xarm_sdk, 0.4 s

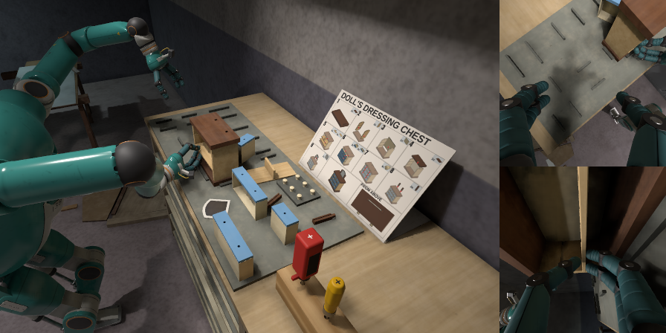R 565 113 75, 71 70 -4, -2 -4 -100, 6, tips 0 -11 146, 12 13 146, -12 11 146. L 517 357 212, 37 -22 -90, -50 -87 1, 101, tips 0 60 146, 12 -58 147, -12 -58 147. Base. Camera 513 -813 689, 20 77 -60, 97 -26 0
right.set_servo_cartesian([565.0, 113.1, 74.6, -92.3, -0.5, -45.6])
right.set_gripper_position(42)
right.move_thumb(0.0, -11.2, 145.6)
right.move_index(11.5, 12.8, 146.3)
right.move_middle(-11.5, 11.4, 146.0)
left.set_servo_cartesian([516.8, 356.8, 211.7, 179.6, -25.3, -29.8])
left.set_gripper_position(677)
left.move_thumb(0.0, 59.6, 145.6)
left.move_index(11.5, -58.2, 146.9)
left.move_middle(-11.5, -57.8, 147.0)
base.move(0.0, 0.0, 0.0)

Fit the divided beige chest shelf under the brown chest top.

right.set_servo_cartesian([539.6, 97.6, 135.9, -95.8, 19.8, -49.7])
right.set_gripper_position(49)
right.move_thumb(0.0, -13.2, 145.6)
right.move_index(11.5, 11.5, 146.3)
right.move_middle(-11.5, 11.6, 146.0)
left.set_servo_cartesian([516.7, 356.9, 211.8, 179.6, -25.3, -29.8])
left.set_gripper_position(680)
left.move_thumb(0.0, 59.8, 145.5)
left.move_index(11.5, -58.5, 146.9)
left.move_middle(-11.5, -58.1, 146.9)
base.move(0.0, -0.1, 0.0)
